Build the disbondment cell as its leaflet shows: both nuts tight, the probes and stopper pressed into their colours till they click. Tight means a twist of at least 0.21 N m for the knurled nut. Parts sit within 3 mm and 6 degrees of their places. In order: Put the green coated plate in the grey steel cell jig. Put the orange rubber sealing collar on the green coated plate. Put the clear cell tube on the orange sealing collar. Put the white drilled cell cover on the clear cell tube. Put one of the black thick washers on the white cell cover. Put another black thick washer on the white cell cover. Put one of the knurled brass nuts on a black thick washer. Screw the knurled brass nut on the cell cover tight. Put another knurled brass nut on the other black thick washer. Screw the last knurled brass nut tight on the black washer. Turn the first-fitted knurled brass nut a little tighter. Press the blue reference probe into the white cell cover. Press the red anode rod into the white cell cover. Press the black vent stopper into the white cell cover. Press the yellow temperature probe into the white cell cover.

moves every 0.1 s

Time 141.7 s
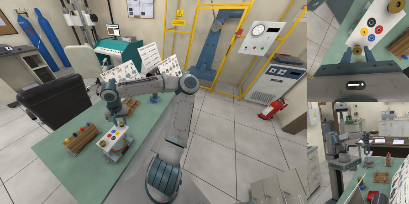C541 R451624337500600500403500478040e538569352

R500500500500500500460
hold
hold
hold
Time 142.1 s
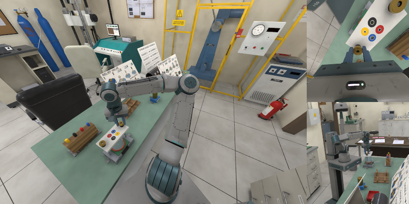C541 R451624337500600500403500477028e538569352

hold
R498500499500514500500
R499500499500535500500e502480486
R499500500500549500500
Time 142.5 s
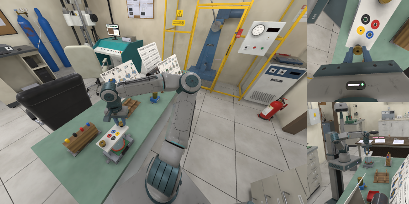C541 R451624337500600500400500510028e538565349

R499500500500553500500
R499500500501554500500
R500500500501554500500
R500499500500553500500e495470469
